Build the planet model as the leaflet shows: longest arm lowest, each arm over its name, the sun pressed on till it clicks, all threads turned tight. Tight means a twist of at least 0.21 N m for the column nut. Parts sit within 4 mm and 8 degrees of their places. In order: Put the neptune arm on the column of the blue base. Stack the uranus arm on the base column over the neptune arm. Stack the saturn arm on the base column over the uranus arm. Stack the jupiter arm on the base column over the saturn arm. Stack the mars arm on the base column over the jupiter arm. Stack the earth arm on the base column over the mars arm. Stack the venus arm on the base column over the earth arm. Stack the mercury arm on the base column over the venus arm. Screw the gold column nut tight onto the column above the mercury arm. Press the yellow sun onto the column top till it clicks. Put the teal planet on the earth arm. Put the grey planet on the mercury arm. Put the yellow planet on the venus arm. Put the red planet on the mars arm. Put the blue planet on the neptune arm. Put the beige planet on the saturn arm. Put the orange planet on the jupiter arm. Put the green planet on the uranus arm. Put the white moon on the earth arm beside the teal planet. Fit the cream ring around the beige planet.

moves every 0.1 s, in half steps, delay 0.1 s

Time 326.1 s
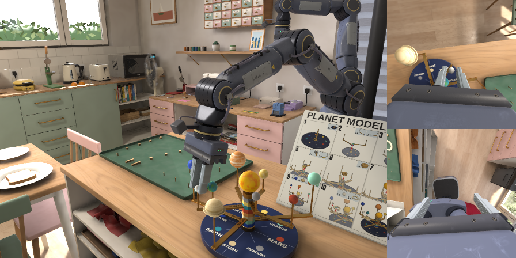C517 R605520608500600500548500588110e683467615 L500585403482598488445500583024e570505457

L504444509
L509430525498498501500
L515438548
L520466580499496503500
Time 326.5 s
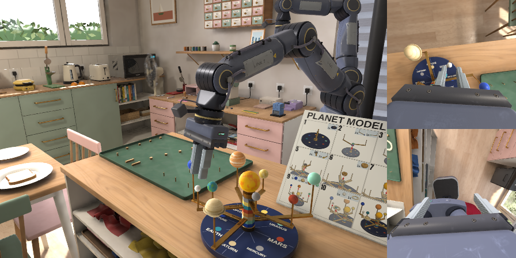C517 R605520608500600500548500588110e683467615 L501574408481597487444500583024e574496461

L526496603498494504540
L528518618498494504540
L532526623498494504540
L532532628498494504540
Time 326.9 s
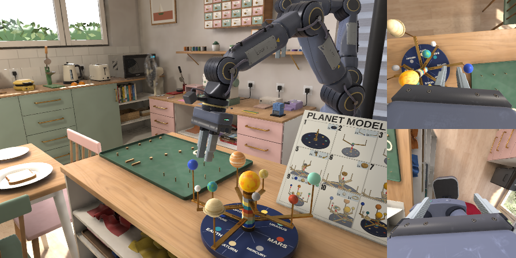C517 R605520608500600500548500588110e682467615 L506576431479597485441500580024e581483472

L530532624498492504540
L525530628498492504535
L522530630498494504500
L518532628498494504500
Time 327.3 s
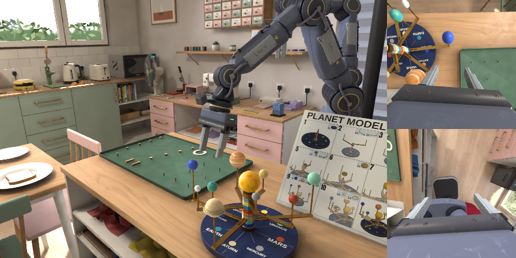C517 R605520608500600500548500588110e682467615 L511582456477596482437500577073e585477482

L513534628497494502500e490496560
L507530625497492502500
L502530629498492504500
L496530628498492504500
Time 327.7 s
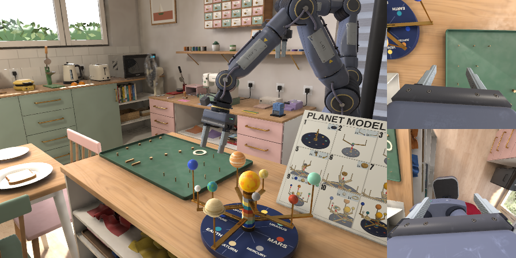C517 R605520608500600500548500588110e682467615 L512589483476595478433500574074e582477496

L492532628498494504500
L485532625496494505500
L482532625496494505500
L481532626498492504500
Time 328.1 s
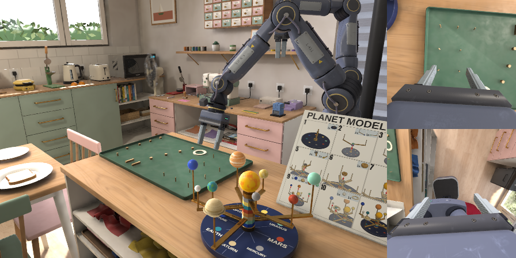C517 R605520608500600500548500588110e683467615 L509596508474593474430500571074e577483517

L479530627498492504500
L477530628498494504500
L479530620497494502500
L483526600497494502500
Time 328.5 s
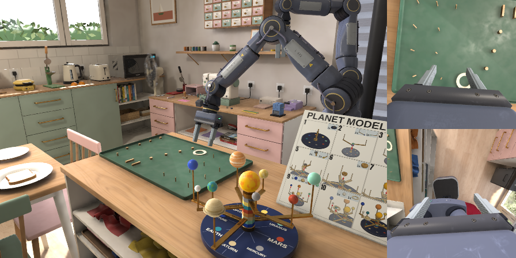C517 R605520608500600500548500588110e683467615 L504602534474592471426500567074e574494535

L486518577
L493508541
L499502513501500502500
hold
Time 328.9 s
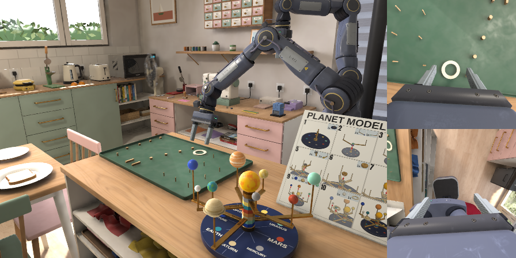C517 R605520608500600500548500588110e683467615 L502605545473591469425500566074e574500542

hold
L501498497
hold
L499498496
L499498496
hold
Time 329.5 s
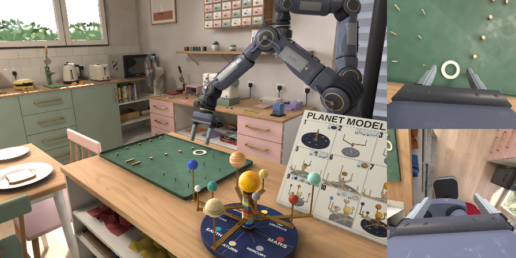C517 R605520608500600500548500588110e683467615 L502605544473591470425500566074e574500542

hold
L502518499
L502536496
L502542496
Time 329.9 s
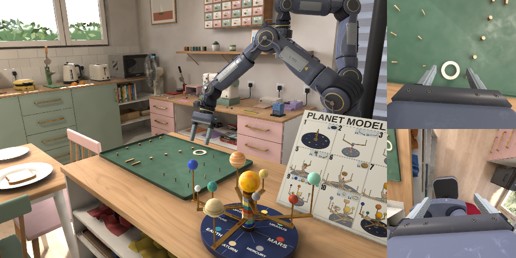C517 R605520608500600500548500588110e683467615 L502607544473591470425500566074e573502543

L501536497
L500530500
L503528501
L504518499
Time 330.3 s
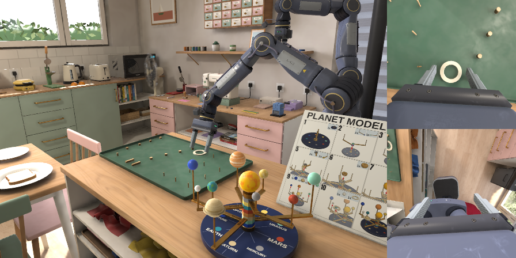C517 R605520608500600500548500588110e683467615 L502615544473591469425500566074e571506545

L502506499
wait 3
L502498499500500500479
hold
hold
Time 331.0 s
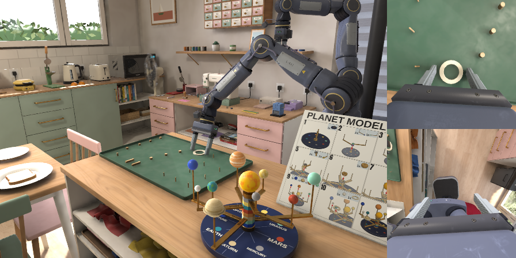C517 R605520608500600500548500588110e683467615 L502617544473591469425500566074e570507545

hold
hold
hold
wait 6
L503470493
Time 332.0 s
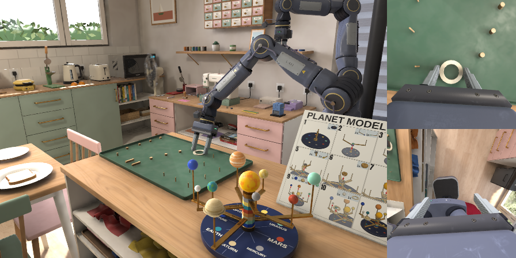C517 R605520608500600500548500588110e683467615 L502616544473591469425500566059e570507545

L503442479e510456472
L503426447
L504432416
L503438390
